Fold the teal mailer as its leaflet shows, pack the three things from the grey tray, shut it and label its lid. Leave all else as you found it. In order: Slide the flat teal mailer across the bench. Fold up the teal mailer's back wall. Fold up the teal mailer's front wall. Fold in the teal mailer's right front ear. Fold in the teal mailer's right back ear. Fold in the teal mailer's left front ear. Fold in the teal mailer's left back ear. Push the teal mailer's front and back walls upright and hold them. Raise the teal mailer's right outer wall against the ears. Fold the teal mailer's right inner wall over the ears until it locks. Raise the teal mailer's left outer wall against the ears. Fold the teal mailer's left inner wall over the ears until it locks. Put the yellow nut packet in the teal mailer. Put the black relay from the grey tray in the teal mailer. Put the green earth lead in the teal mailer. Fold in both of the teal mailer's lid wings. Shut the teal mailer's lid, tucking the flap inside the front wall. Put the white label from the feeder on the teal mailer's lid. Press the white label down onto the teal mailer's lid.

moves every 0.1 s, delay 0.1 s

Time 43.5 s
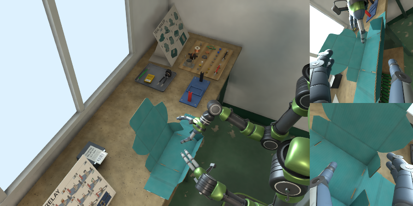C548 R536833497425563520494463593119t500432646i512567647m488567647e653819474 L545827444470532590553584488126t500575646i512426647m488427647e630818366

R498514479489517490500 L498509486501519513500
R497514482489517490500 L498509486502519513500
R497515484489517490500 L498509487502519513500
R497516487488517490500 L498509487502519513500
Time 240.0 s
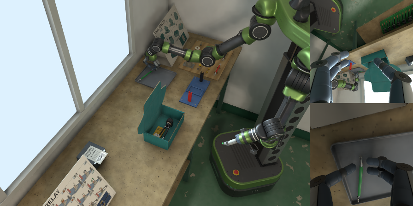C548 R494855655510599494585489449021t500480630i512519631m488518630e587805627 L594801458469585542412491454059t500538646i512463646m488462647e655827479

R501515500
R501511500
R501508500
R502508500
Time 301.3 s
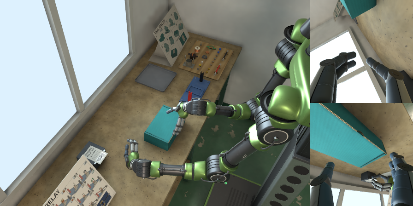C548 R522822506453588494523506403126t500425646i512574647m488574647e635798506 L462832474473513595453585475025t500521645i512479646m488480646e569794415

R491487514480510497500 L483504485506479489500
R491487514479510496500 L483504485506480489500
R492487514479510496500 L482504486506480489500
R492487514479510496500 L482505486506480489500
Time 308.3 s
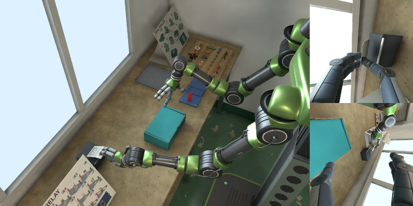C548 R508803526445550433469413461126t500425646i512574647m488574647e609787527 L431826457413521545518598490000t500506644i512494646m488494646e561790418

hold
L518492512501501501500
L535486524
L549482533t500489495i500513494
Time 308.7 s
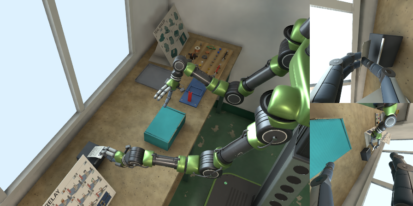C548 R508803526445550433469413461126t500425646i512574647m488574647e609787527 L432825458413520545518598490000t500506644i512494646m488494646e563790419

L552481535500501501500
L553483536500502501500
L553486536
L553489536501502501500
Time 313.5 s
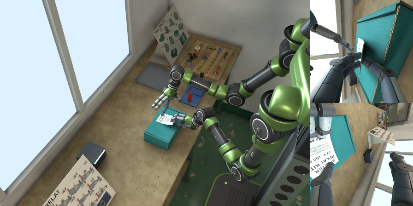C548 R504816520446550432469413461126t500425646i512574647m488574647e610788524 L526833516420541544536591480000t500507644i512495646m488494646e601800417

R501512499
R501512500
R501512499
R500511499
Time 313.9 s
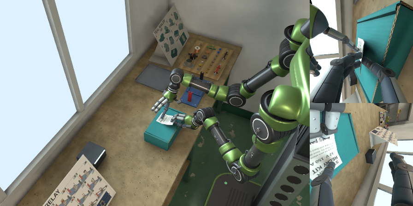C548 R504821520446550433469413461126t500428647i512574647m488574647e611789524 L526833516420541544536591480000t500507645i512495646m488495646e601800417

Rt500494498
Rt500491496
R498507496498499501500t500488495
Rt500486494
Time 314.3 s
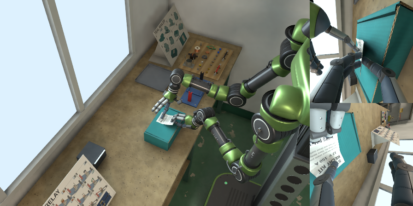C548 R505822520446552434468414460124t500433649i512574647m488574647e610788524 L526833516420540544535591480000t500507645i512495647m488495646e601800417

Rt500485494
R499507497t500484493 Lt500492496i500511494m500507497
Rt500483493 Lt500497499i500504498m500502499
Rt500482492 Lt500501500i500499500m500499500
Rt500481492 Lt500502500i500498500m500498500
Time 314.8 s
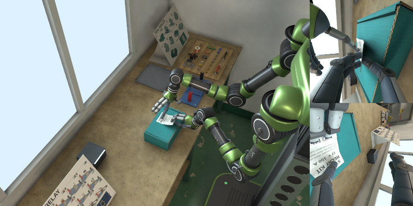C548 R504822520446552433468414459126t500431648i512574647m488574647e610788524 L526833516420540544535591480000t500507645i512495647m488494646e601800417

Rt500481491 Lt500504500i500497500m500497500
Rt500480490 Lt500505500i500496500m500496500
Rt500480489 Lt500509500i500493500m500494500
Rt500479489 Lt500510501m500495500
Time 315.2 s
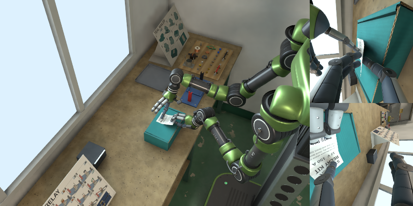C548 R504821520446552433468414459126t500430648i512574647m488574647e610788524 L526833516420540544535592481001t500509645i512492647m488491646e601800417

Rt500478488 Lt500510501m500496500
Rt500478488 Lt500509501i500498500
Rt500478488 Lt500509501
Rt500477487 Lt500509502
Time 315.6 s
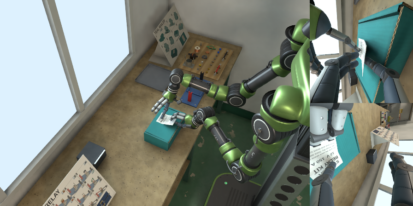C548 R504821519446551433468414460126t500428647i512574647m488574647e609788524 L526832516420540544536591481011t500514644i512486647m488486646e601800418

Lt500509502
Rt500476487 Lt500509502
Rt500476487 L501505499t500509502
Rt500476486 L504505497t500509502
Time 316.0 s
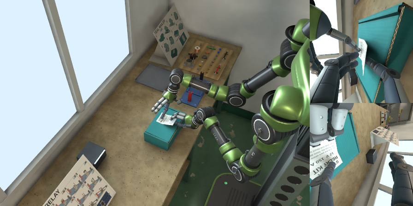C548 R504821519446551433469414460126t500427646i512574647m488574647e609788524 L526832516420541544536591481013t500516645i512486647m488486646e601800418

L508505495t500509502
Rt500476485 L510505494
L512505493
Rt500475485 L513506492
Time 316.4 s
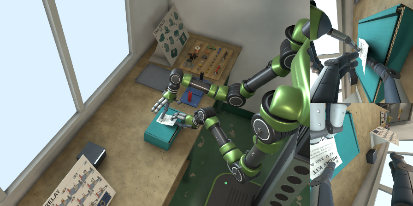C548 R504821519446551433468414460126t500427646i512574647m488574647e609788524 L527832516420540544535592481015t500518646i512486647m488486646e601800417

Rt500474485 L514506492t500506500
L513505492t500505500
L512505493
Rt500474485 Lt500505499
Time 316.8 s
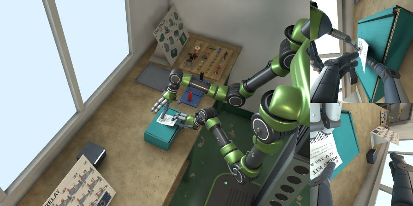C548 R504821519446551433468414460126t500427646i512574647m488574647e609788524 L528832515420540544535592481016t500519647i512486647m488486646e602800415

Lt500504499
Rt500473484 Lt500504499
L507504496t500504499
R502511501 L503501498t500504499
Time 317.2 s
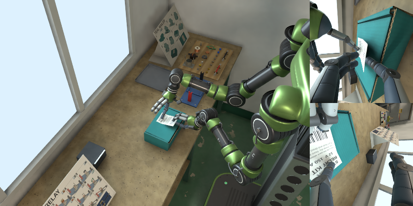C548 R504821519446551433468414460126t500426646i512574647m488574647e609788524 L529832515420540544535592481015t500518646i512486647m488486646e602800415

R502510501 L499498500
R502510501 L495494502
L497493502t500499500
R502510502 L502495500t500495501
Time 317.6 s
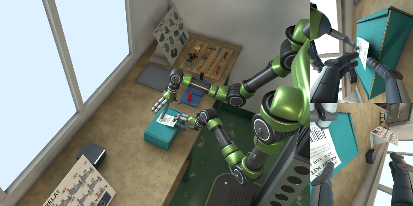C548 R504820519446551433469414460126t500424646i512574647m488574647e609788524 L529831514420540544535592481018t500521645i512486647m488486646e602800415

L506497498
L507500497t500496500
L508501496
L508501497
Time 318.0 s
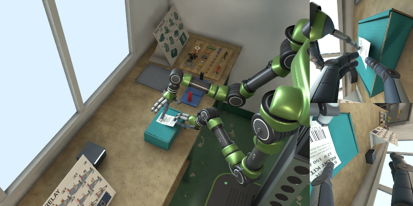C548 R504820519446550433469414460126t500424646i512574647m488574647e609788524 L531830513420540544535591481014t500516646i512486647m488486646e603800414

Rt500477485 L507501497
L505501498
Rt500478486
hold
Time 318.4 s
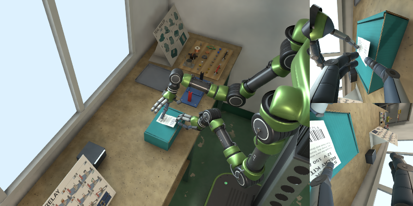C548 R504820519446550433469414460126t500424645i512574647m488574647e609788524 L533830512420540544535592481013t500516645i512486647m488486646e604800412

hold
Rt500479487
hold
L499501501
L498502502
hold
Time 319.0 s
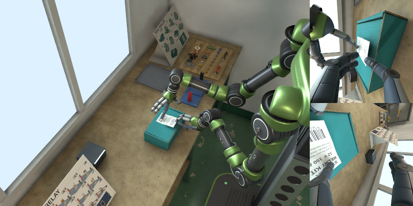C548 R504820519446550433469414460126t500425645i512574647m488574647e609788524 L533831512420540544535592481013t500516645i512486647m488486646e604800411

hold
hold
R502508501 L502500498
R501503502 L515497484
R501497503t500479488 L527495468
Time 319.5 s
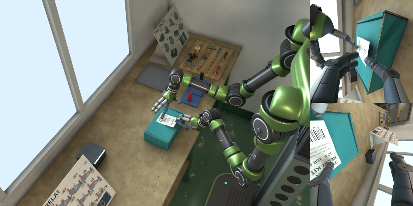C548 R504820519446550433469414460126t500424645i512574647m488574647e609788524 L533831512420540544535592481013t500516645i512486647m488486646e604800412

R503491507 L526493451
R505489510 L516491440
R507495513t500490494 L500491436
R506502513t500498499 L489491436
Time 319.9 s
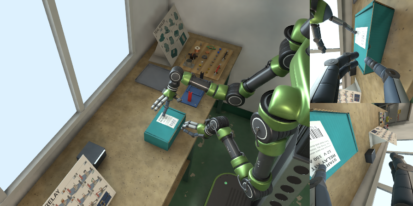C548 R504818521446550432469413461126t500407635i512574647m488574647e609788525 L540828495420541544536591480013t500516645i512486647m488486646e609799396

R505511509t500513508 L483491438
R503517504t500515509 L482491442
R501516501t500515508 L487494460
R499511498t500510505 L493498479
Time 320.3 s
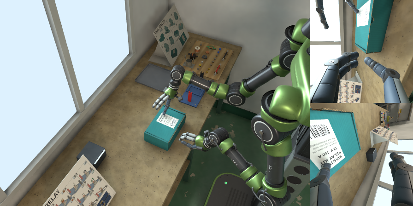C548 R506820525446551433469414460126t500421644i512574647m488574647e610788526 L535825474420541545536591480013t500516645i512486647m488486646e623794384

R498502497t500505502 L497500494
R500494496t500501500
R507488494t500499499
R516485491t500497499
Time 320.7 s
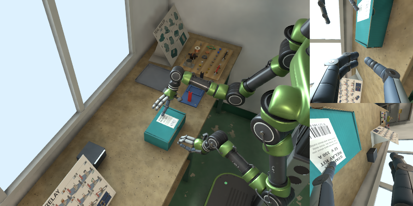C548 R505820524446551433468414460126t500429647i512574647m488574647e610788526 L533825471420541544536591480013t500516645i512486647m488486646e627793383

R523492488t500497499
R523501488t500497499
R517513491
R508518496
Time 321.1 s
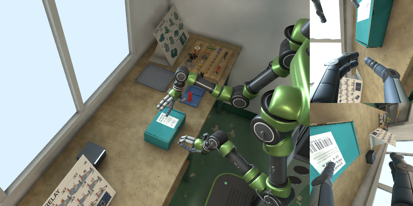C548 R512818520446550432469413461126t500426646i512574647m488574647e616791523 L534825471420540544535592481013t500516645i512486647m488486646e627793383

R502514499
R501506500
R500499499t500496498
R499492497t500494497
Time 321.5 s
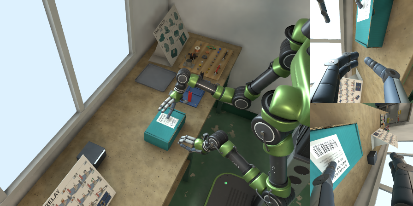C548 R514821520446550433469414460126t500430648i512574647m488574647e618792522 L534825471420540544535592481013t500516645i512486647m488486646e627793383

R496486490t500493497
R492485483t500496498
R490492478t500499500
R490502478t500501501
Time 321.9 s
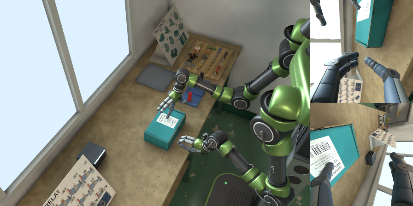C548 R511818516446550432469413461126t500423645i512574647m488574647e617792522 L533825471420540544535591481013t500516645i512486647m488486646e627793383

R493512484t500502501
R496517492
R499514498
R501506500
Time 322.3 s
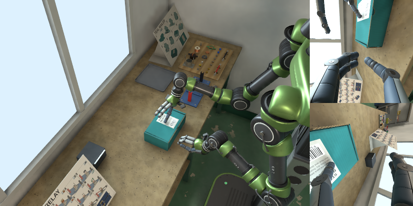C548 R509821512446550432469413461126t500427647i512574647m488574647e615792520 L534825471420540544535591481013t500516645i512486647m488486646e627793383

R501499499t500496498
R501491498t500494497
R508486495t500493497
R517485491
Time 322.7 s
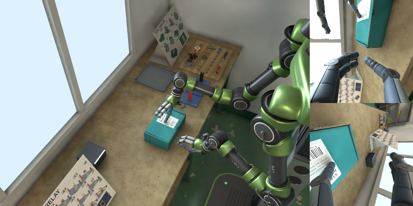C548 R509820511446550432469414461126t500426646i512574647m488574647e615792520 L533825471420541544535591480013t500516645i512486647m488486646e627793383

R524492488t500499500
R525502488t500501501
R517512491t500502501
R508518496
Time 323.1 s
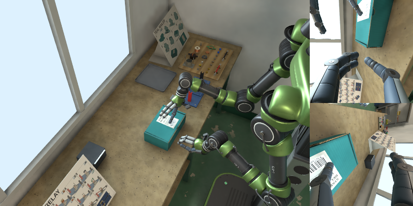C548 R516818508446550432469413461126t500424645i512574647m488574647e621794518 L534825471420540544535592481013t500516645i512486647m488486646e627793383

R502515499
R501507500
R501499499
R501490499t500494498 L500500500
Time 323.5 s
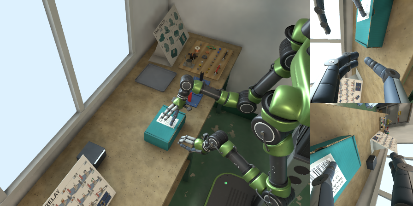C548 R517822507446550433469414460126t500430647i512574647m488574647e624795517 L534825471420540544535591481013t500516645i512486647m488486646e627793383

R504485506t500493497
R509484515t500496499
R513492522t500500499
R514502523t500502501
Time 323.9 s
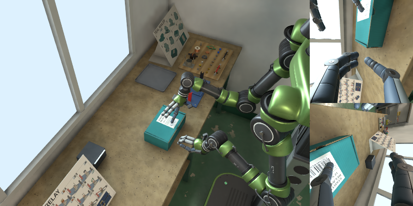C548 R519818510446550432469413461126t500423645i512574647m488574647e624795518 L533825471420540544535591481013t500516645i512486647m488486646e627793383

R510513516
R505518508
R502515502
R501506500
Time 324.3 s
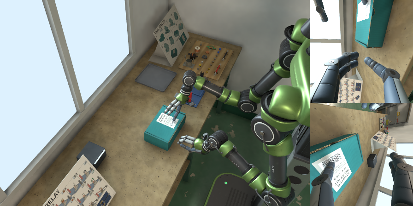C548 R522821515446550432469413461126t500427647i512574647m488574647e626796519 L534825471420540544535591480013t500516645i512486647m488486646e627793383

R500498499t500496498
R499488499t500494497
R499473502t500493497
R500461506t500497499
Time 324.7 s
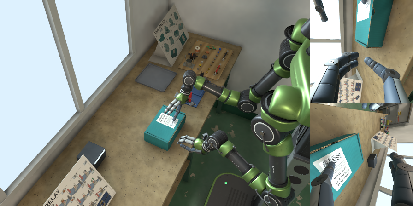C548 R522820516446550432469414461126t500425646i512574647m488574647e626796519 L533825471420540544535591480013t500516645i512486647m488486646e627793383

R502467506t500500499
Rt500502501
hold
hold
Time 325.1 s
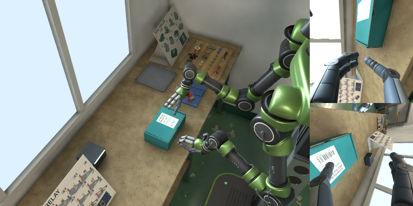C548 R522810517446550432469413461126t500425645i512574647m488574647e623795521 L534825471420540544535591481013t500516645i512486647m488486646e627793383

hold
hold
hold
L502499499
hold
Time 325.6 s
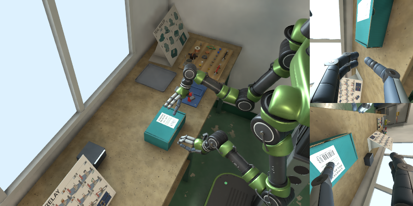C548 R522810517446550432469413461126t500425646i512574647m488574647e623795521 L534825471420540544535591481013t500516645i512486647m488486646e627793383

hold
L501499499
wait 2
R508493508501506503500 L497493492t500508500i500491500m500491500
R516487516502511507500 L492487484t500517500i500483500m500483500
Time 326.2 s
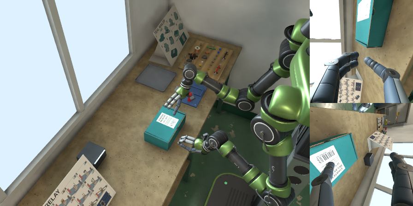C548 R522810517446550432469413461126t500425646i512574647m488574647e623795521 L534825470420540544535591480013t500516645i512485647m488486646e627793383

R522482522502516509500 L489482477t500524500i500478500m500477500
R523481523502517510500 L489480476t500519500i500480500m500480500
R523481523502517510500 L489480476
R522482523503517511500 L488481476t500505500
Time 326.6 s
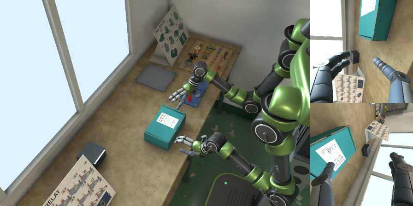C548 R528804525430545445471411464126t500425646i512574647m488574647e633798518 L530819463420540544535591480059t500539646i512463647m488463646e632792385

R521482523503517511500 L487482476
R521482523502517510500 L487481476
R522482523502517510500 L488481476
R521483521502516510500 L489481477
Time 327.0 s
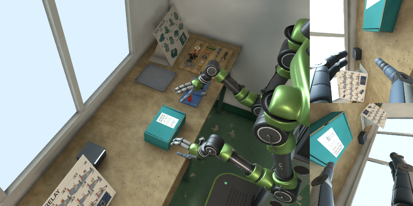C548 R535798534415537462475409467126t500425646i512574647m488574647e645800514 L525813455420541544535591480066t500542646i512459647m488459646e637792392

R515488515502511507500 L493487484
R508493507501506504500
L499498497
hold
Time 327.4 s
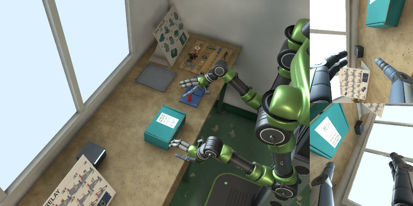C548 R540794539408530474479408468126t500425646i512574647m488574647e653800510 L523809450420540544535591480066t500542646i512459647m488459646e638793397

hold
hold
hold
hold
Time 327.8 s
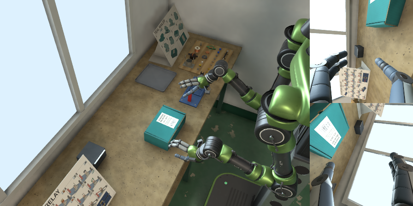C548 R539794539408530474479408468126t500425646i512574647m488574647e653800510 L522808450420540544535591480066t500542646i512459647m488459646e638793397

hold
hold
hold
hold
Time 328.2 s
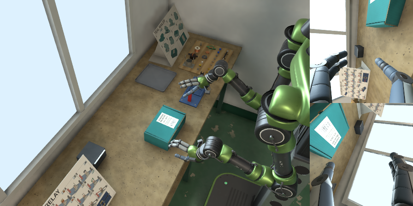C548 R539794539408530474479408468126t500425646i512574647m488574647e653800510 L522808450420540544535591480066t500542646i512459647m488459646e638793397

done
